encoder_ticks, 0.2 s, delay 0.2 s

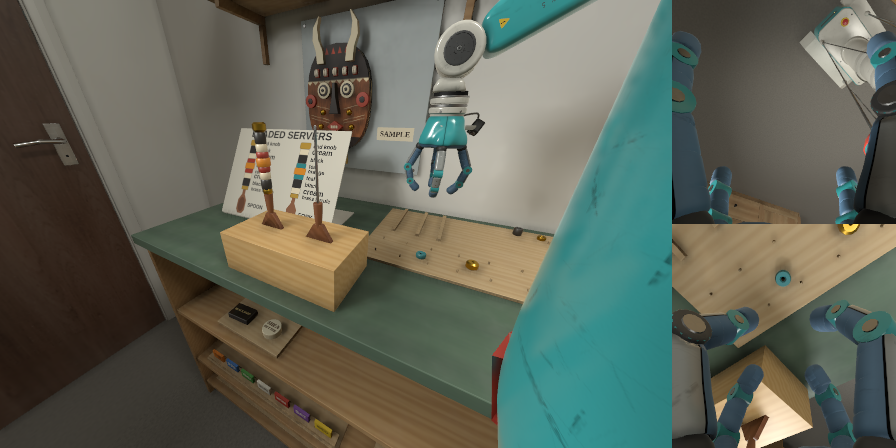R joints 51 118 -72 123 -79 62 86, 277 -521 978, 0 0 -100, -37 93 0, 50, tips 0 -32 123, 32 0 123, 0 32 123, -32 0 123. L joints 112 49 -68 78 -66 111 -30, 453 160 1275, 0 0 -100, 0 -100 0, 126, tips 0 73 123, 73 0 123, 0 -73 123, -73 0 123. Torso joints 479. Base. Head -49 26. Camera 135 -69 1104, 59 -68 -43, -75 -66 0
2626,3386,1232,3446,1155,2757,3023,50,0,-32,123,32,0,123,0,32,123,-32,0,123,3326,2606,1280,2938,1302,3313,1704,126,0,73,123,73,0,123,0,-73,123,-73,0,123,479,0,0,2048,1494,2342

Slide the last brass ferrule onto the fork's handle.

2626,3379,1233,3440,1154,2762,3024,51,0,-31,123,32,0,123,0,32,123,-32,0,123,3324,2600,1277,2929,1299,3313,1698,126,0,73,123,73,0,123,0,-73,123,-73,0,123,479,-54,2,1978,1494,2342
